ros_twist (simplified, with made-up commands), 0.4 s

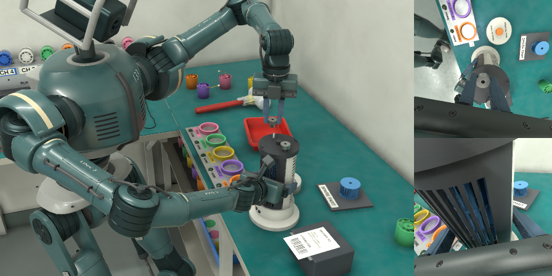R 440 234 124, 1 94 -35, 100 -1 0, 94. L 404 264 295, 0 0 -100, 91 41 0, 23. Base. Camera 851 -704 871, -48 71 -52, 83 55 -2

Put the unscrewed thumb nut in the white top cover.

right_twist: {linear: {x: 0.000, y: 0.000, z: 0.000}, angular: {x: 0.00, y: 0.00, z: 0.00}}
right_gripper: {position: 0.090}
left_twist: {linear: {x: -0.177, y: 0.101, z: 0.009}, angular: {x: 0.00, y: 0.00, z: -1.36}}
left_gripper: {position: 0.021}
cmd_vel: {linear: {x: 0.000, y: 0.000}, angular: {z: 0.000}}
